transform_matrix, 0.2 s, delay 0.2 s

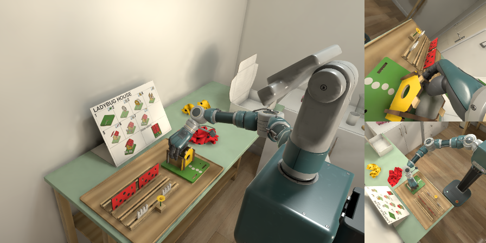R 579 -297 81, 20 7 -98, 3 100 8, 0, tips 14 40 123, 24 54 126, 7 56 125, -10 43 56, -22 42 51. Base. Camera -3 489 903, 49 -68 -54, -78 -62 7
matrix: -0.979 0.033 0.199 0.579 0.049 0.996 0.074 -0.297 -0.196 0.083 -0.977 0.081; gripper: 0.000; thumb: 0.014 0.040 0.123; index: 0.024 0.054 0.126; middle: 0.007 0.056 0.125; ring: -0.010 0.043 0.056; little: -0.022 0.042 0.051
base: 0.000 0.000 0.000

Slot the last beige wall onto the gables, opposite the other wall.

matrix: -0.980 0.035 0.194 0.584 0.049 0.996 0.070 -0.297 -0.191 0.079 -0.978 0.079; gripper: 0.004; thumb: 0.015 0.037 0.123; index: 0.024 0.056 0.125; middle: 0.008 0.058 0.125; little: -0.021 0.041 0.052
base: 0.000 0.000 0.001
